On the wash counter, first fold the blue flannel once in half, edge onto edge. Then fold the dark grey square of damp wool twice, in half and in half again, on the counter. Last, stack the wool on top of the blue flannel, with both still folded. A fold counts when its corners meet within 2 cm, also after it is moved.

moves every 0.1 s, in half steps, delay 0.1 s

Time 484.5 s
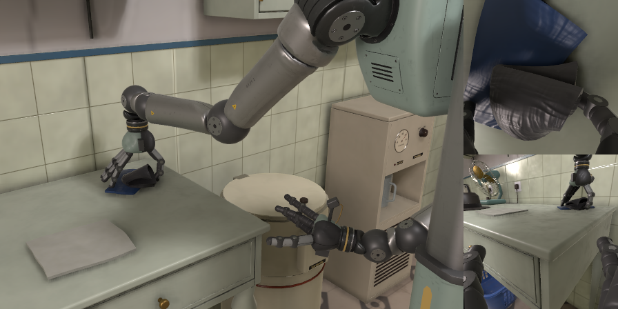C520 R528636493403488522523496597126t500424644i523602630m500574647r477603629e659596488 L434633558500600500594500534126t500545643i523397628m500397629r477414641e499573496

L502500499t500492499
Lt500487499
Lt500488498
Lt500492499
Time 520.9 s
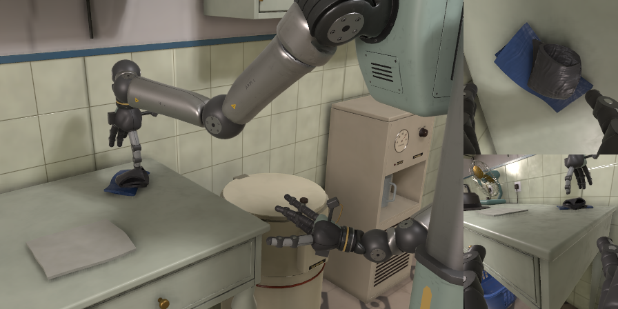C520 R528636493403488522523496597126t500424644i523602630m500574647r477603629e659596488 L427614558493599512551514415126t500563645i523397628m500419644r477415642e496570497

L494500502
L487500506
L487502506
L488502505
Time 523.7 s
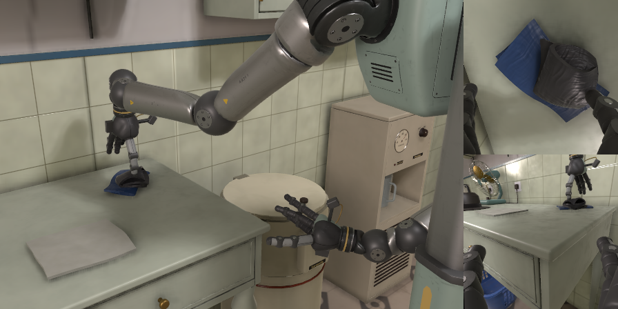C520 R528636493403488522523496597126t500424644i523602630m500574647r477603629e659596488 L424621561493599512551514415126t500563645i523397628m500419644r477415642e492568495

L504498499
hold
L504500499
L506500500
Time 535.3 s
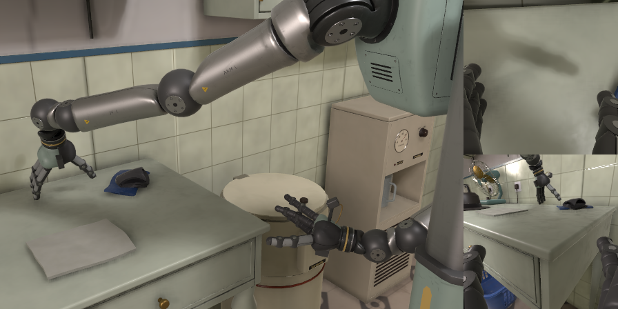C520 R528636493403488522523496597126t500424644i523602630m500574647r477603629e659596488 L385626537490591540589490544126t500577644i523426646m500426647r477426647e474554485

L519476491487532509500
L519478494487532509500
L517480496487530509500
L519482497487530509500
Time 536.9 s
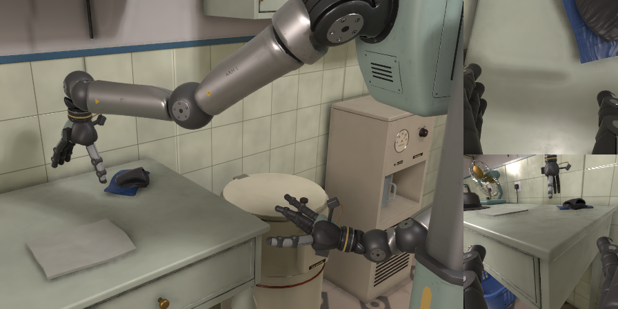C520 R528636493403488522523496597126t500424644i523602630m500574647r477603629e659596488 L398618540486598511585518450126t500577644i523426646m500426647r477426647e479561485

L517498522494534511500
L517500525492534509500
L515500527492532509500
L516500528494532511500
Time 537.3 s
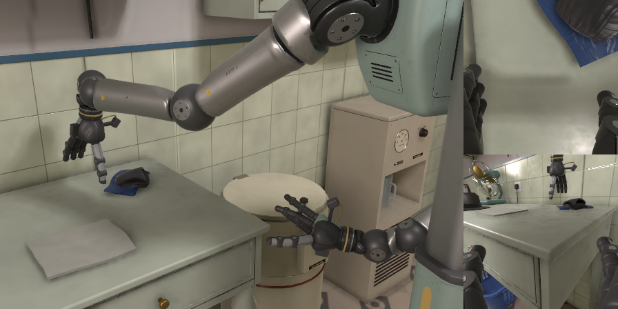C520 R528636493403488522523496597126t500424644i523602630m500574647r477603629e659596488 L401618546480598509566520428126t500577644i523426646m500426647r477426647e480562486

L515502529494532511500
L515502527492530509500
L510500518495520507500
hold
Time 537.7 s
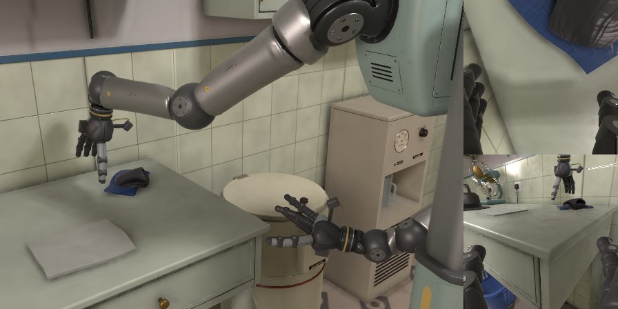C520 R528636493403488522523496597126t500424644i523602630m500574647r477603629e659596488 L404619552475596509549520415126t500577644i523426646m500426647r477426647e480562486

hold
hold
hold
hold
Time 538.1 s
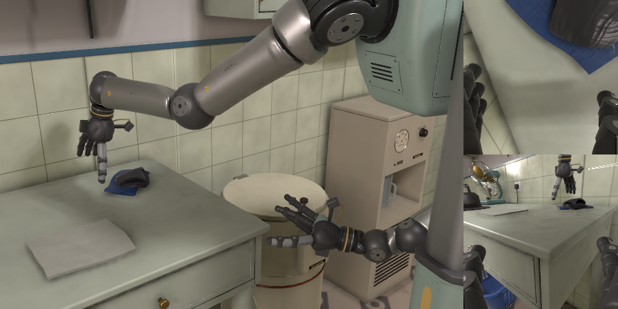C520 R528636492403488522523496597126t500424644i523602630m500574647r477603629e659596488 L404619552475596509548521415126t500577644i523426646m500426647r477426647e480562486

L503496500
hold
L502496499
hold
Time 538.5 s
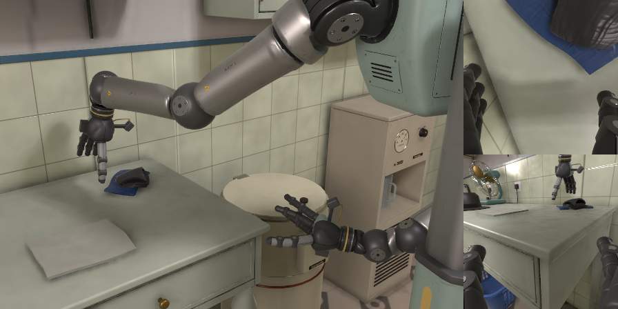C520 R528636493403488522523496597126t500424644i523602630m500574647r477603629e659596488 L404619552475596509548521415126t500577644i523426646m500426647r477426647e480561486

hold
hold
L505502503500504500500
L508506506500508503500
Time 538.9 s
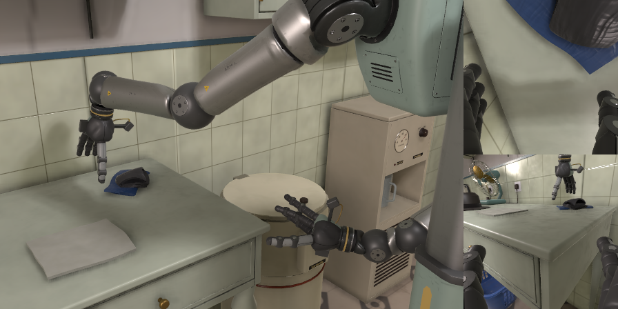C520 R528636493403488522523496597126t500424644i523602630m500574647r477603629e659596488 L403619552475596509548521414126t500577644i523426646m500426647r477426647e480561486

L508506506500508503500
L508506506500508503500
L508506506500508503500
L508508506498510501500
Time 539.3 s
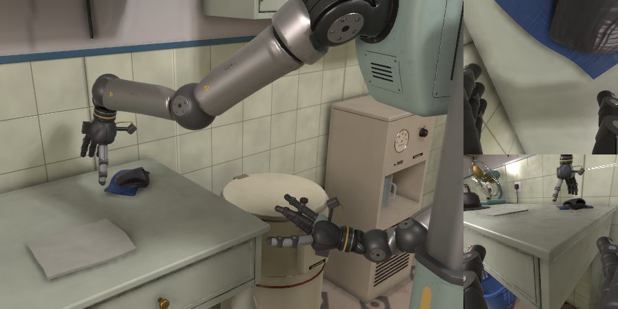C520 R528636493403488522523496597126t500424644i523602630m500574647r477603629e659596488 L405621554474596511542521412126t500577644i523426646m500426647r477426647e481562486

L508508506498510501500
L508506506500508503500
L507502505
L504498502500502500500
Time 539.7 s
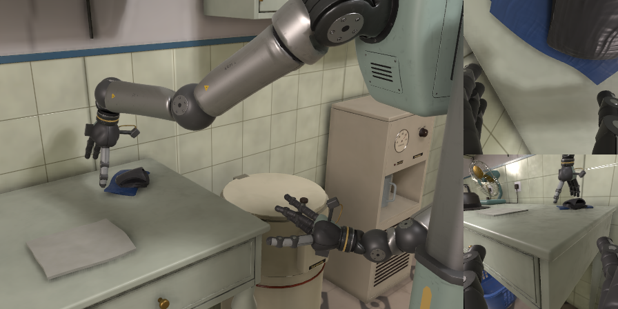C520 R528636493403488522523496597126t500424644i523602630m500574647r477603629e659596488 L406624556473596512535521409126t500577644i523426646m500426647r477426647e481562486

hold
hold
L502500499
L502502499
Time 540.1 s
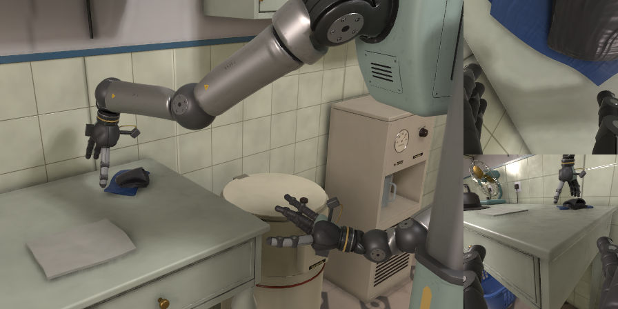C520 R528636493403488522523496597126t500424644i523602630m500574647r477603629e659596488 L406624556473596512535521409126t500577644i523426646m500426647r477426647e481562486

L502502499
L502502499
L502502499
L503502497
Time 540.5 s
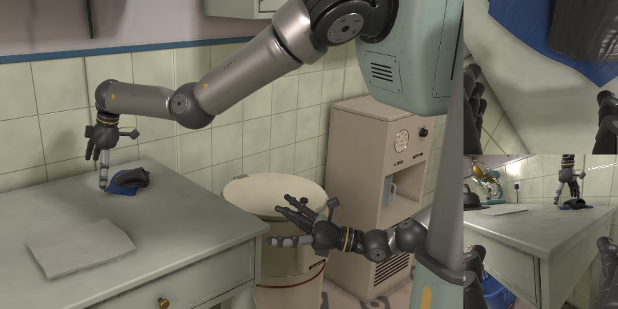C520 R528636493403488522523496597126t500424644i523602630m500574647r477603629e659596488 L405625556474596511535521409126t500577644i523426646m500426647r477426647e480561487

L503502497
L504504499
L503504500
L503502500
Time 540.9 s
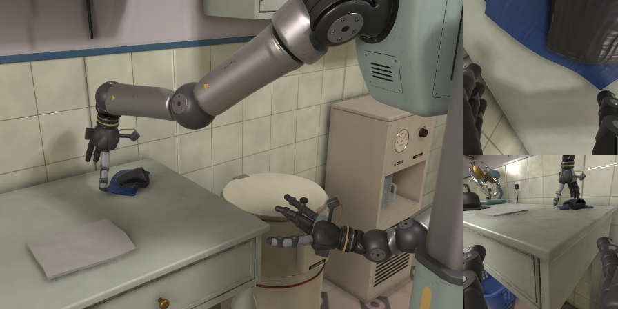C520 R528636493403488522523496597126t500424644i523602630m500574647r477603629e659596488 L405627556474596511535521409126t500577644i523426646m500426647r477426647e480561487

L503502497
L503504497
L503504497
L503502497
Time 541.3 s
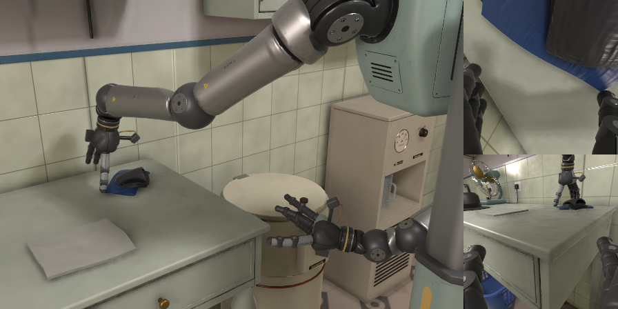C520 R528636493403488522523496597126t500424644i523602630m500574647r477603629e659596488 L405628556474596511535521409126t500577644i523426646m500426647r477426647e480561487

L504502499
L503502500
hold
hold
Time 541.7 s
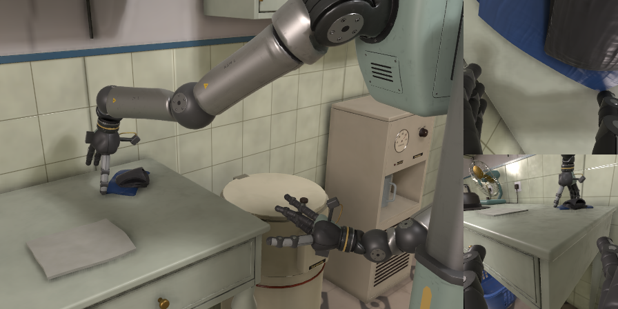C520 R528636493403488522523496597126t500424644i523602630m500574647r477603629e659596488 L405629556474596511535521409126t500577644i523426646m500426647r477426647e480561487

hold
L503498497
L504500499
hold
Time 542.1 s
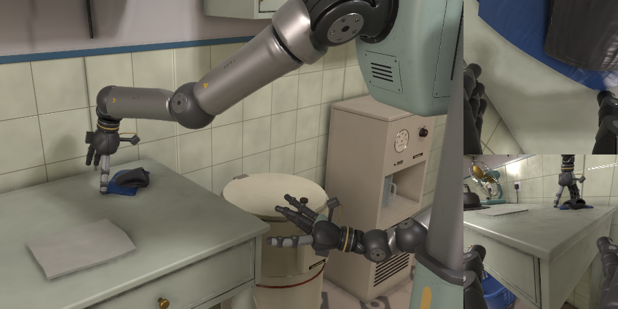C520 R528636493403488522523496597126t500424644i523602630m500574647r477603629e659596488 L405629556473596511535521409126t500577644i523426646m500426647r477426647e481561487

L504500502
hold
L504498502
L504500502
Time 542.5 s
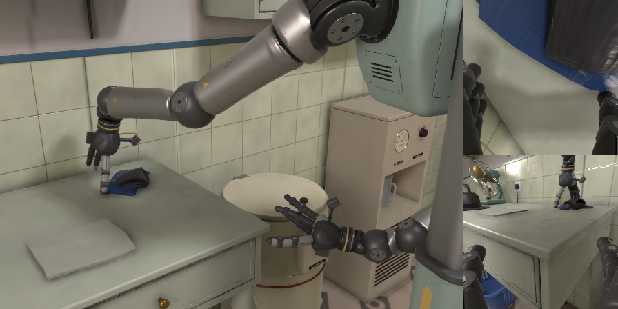C520 R528636493403488522523496597126t500424644i523602630m500574647r477603629e659596488 L406629557474596511535520409126t500578644i523426646m500426647r477426647e481561487

L504500502
L504498502
L505498503
hold
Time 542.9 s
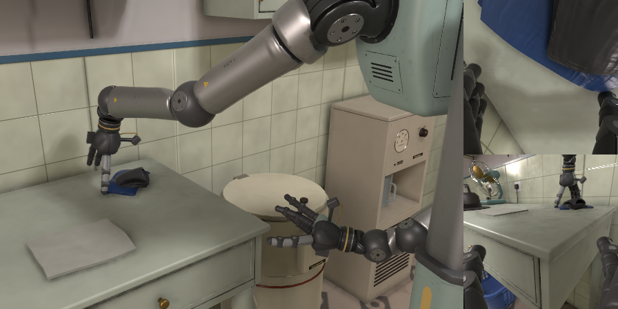C520 R528636493403488522523496597126t500424644i523602630m500574647r477603629e659596488 L406629557474596511535520409126t500578644i523426646m500426647r477426647e481561488

hold
L503498497
hold
hold
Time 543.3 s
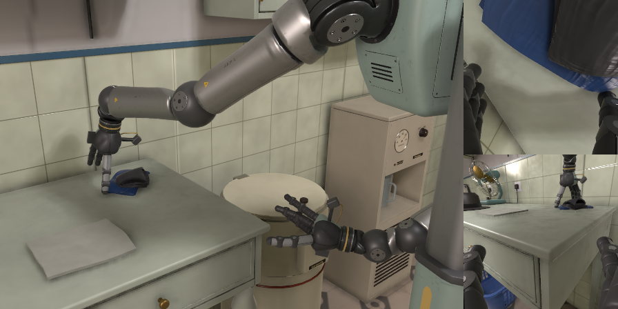C520 R528636493403488522523496597126t500424644i523602630m500574647r477603629e659596488 L406629558474596511535520409126t500578644i523426646m500426647r477426647e481561488

hold
L503498500
L504498502
hold
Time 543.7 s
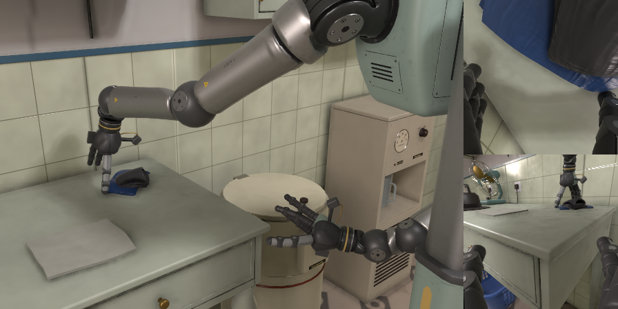C520 R528636493403488522523496597126t500424644i523602630m500574647r477603629e659596488 L406629558474596511535520409126t500578644i523426646m500426647r477426647e481561488

L504498502
L503498503
L503498503
L504498502
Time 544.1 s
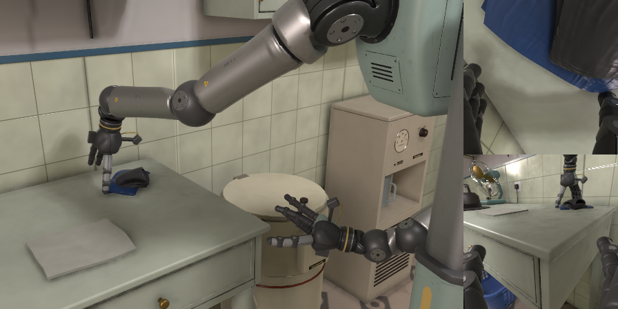C520 R528636493403488522523496597126t500424644i523602630m500574647r477603629e659596488 L406629559474596511535520409126t500578644i523426646m500426647r477426647e481560489

L504498502
L504498502
hold
hold
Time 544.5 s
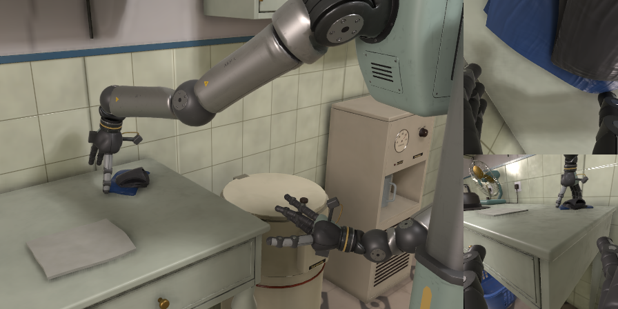C520 R528636493403488522523496597126t500424644i523602630m500574647r477603629e659596488 L407629559474596511535520409126t500578644i523426646m500426647r477426647e481560489

hold
L503498500
L504498502
hold
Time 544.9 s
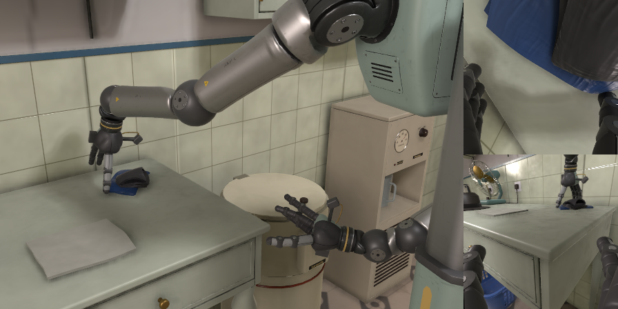C520 R528636493403488522523496597126t500424644i523602630m500574647r477603629e659596488 L407629559474596511535520409126t500578644i523426646m500426647r477426647e481560489

L504498502
hold
L504500502
hold
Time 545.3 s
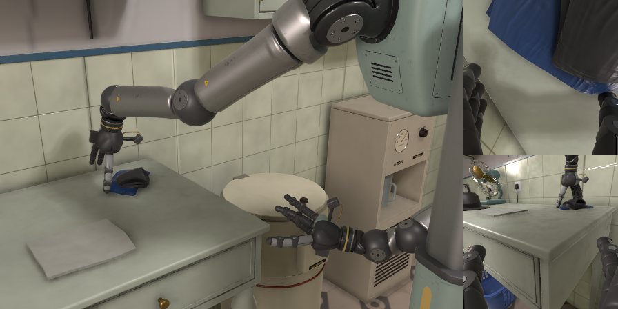C520 R528636493403488522523496597126t500424644i523602630m500574647r477603629e659596488 L407629560474596511535520409126t500578644i523426646m500426647r477426647e481560489

L503498500
hold
hold
hold
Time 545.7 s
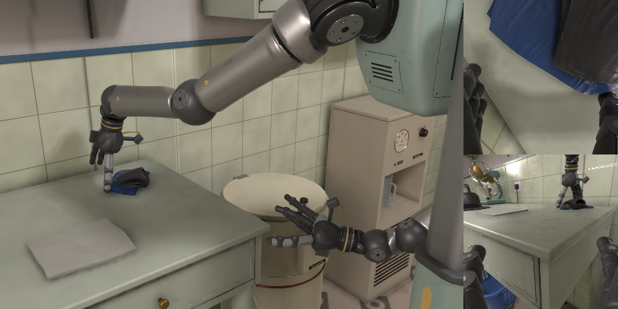C520 R528636493403488522523496597126t500424644i523602630m500574647r477603629e659596488 L407629560474596511535520409126t500579644i523426646m500426647r477426647e481560489

L503496497
hold
L500494497
L500494497
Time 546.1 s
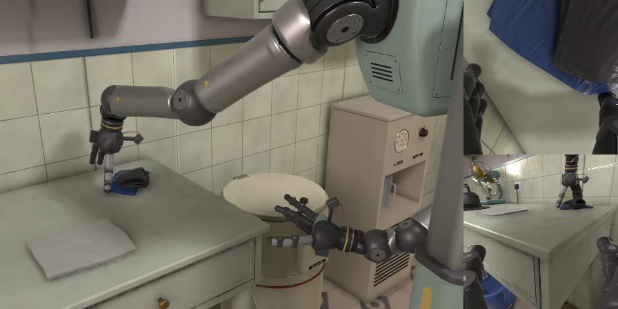C520 R528636493403488522523496597126t500424644i523602630m500574647r477603629e659596488 L407629560474596511535520409126t500578644i523426646m500426647r477426647e481560489

L502494496
L502496496
L502496496
L502496496
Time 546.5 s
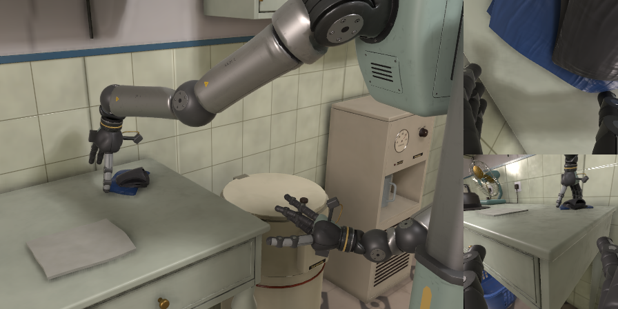C520 R528636493403488522523496597126t500424644i523602630m500574647r477603629e659596488 L407629559474596512535521409126t500578644i523426646m500426647r477426647e481561489

L502496496
L502496496
L500496494
L500496494
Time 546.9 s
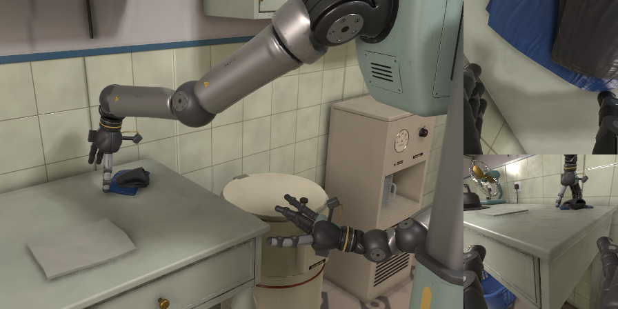C520 R528636493403488522523496597126t500424644i523602630m500574647r477603629e659596488 L406629559473596512535521409126t500578644i523426646m500426647r477426647e481561488

L502496496
L503496495
L502496493
hold
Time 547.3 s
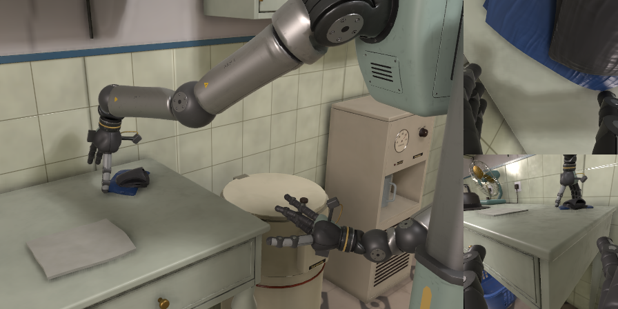C520 R528636493403488522523496597126t500424644i523602630m500574647r477603629e659596488 L406629558474596511535521409126t500578644i523426646m500426647r477426647e481561487

hold
hold
L502494496
L501492492
